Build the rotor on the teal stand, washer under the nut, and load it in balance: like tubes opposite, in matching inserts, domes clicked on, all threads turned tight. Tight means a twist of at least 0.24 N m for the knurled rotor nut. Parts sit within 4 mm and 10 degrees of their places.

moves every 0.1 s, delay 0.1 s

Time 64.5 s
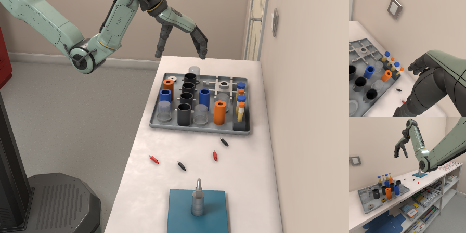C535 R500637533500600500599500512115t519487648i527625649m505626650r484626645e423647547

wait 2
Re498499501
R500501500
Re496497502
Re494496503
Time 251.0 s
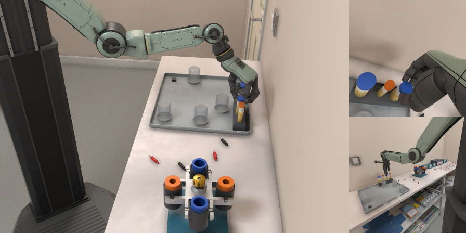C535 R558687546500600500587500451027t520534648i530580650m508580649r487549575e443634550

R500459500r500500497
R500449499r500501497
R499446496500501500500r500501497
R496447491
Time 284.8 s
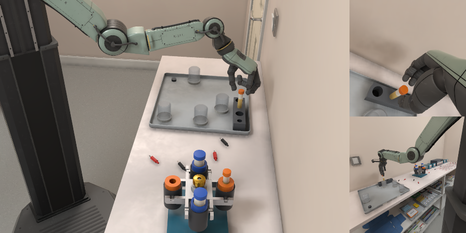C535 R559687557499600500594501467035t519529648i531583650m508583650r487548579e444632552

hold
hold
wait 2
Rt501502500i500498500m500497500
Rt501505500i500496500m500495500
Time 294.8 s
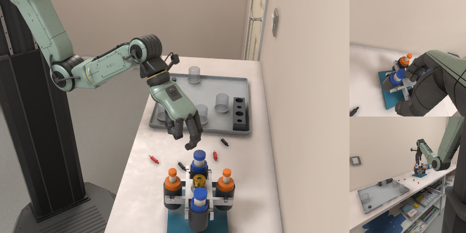C535 R501668465500600498567499426063t519515649i531597650m508597650r487548580e412650523

R512514549501490500500
R511515549501490500500
R512514549501490500500
R511514549501490500500
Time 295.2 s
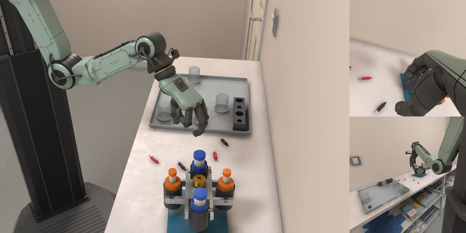C535 R507675489500600499579500439063t519515649i531597650m508597650r487548580e407653533

R511514549501490500500
R511514549501490500500
R512514548501490500500
R512514548501490499500
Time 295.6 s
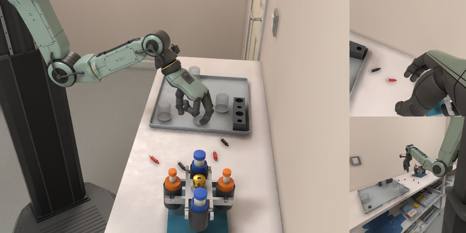C535 R511680508499600499587500450063t519515649i531597650m508597650r487548580e405654537

R511514549501490499500
R511514549501490500500
R511514548501490500500
R511513547501490500500
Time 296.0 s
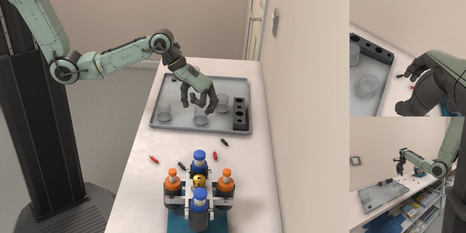C535 R517687533500600499594500465063t519515649i531597650m508597650r487548580e405654543

R510511541501492500500
R507508530501494500500
R504505518501496499500
R502502507
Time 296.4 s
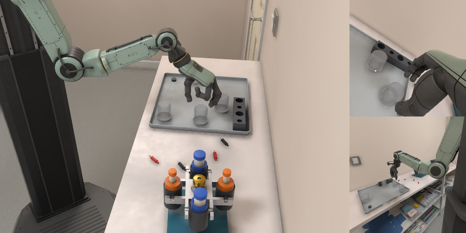C535 R521691547500600500597500475063t519515649i531597650m508597650r487548580e407654546

hold
R500499499500500500500
hold
hold
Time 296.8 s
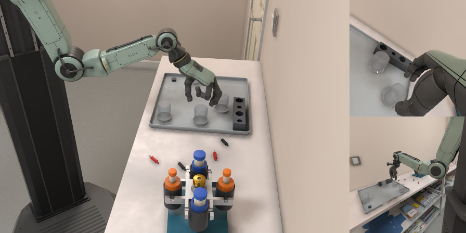C535 R521691547500600500597500475063t519515649i531597650m508597650r487548580e407654546

hold
R500509501
R500518501
R500521501
R500518501
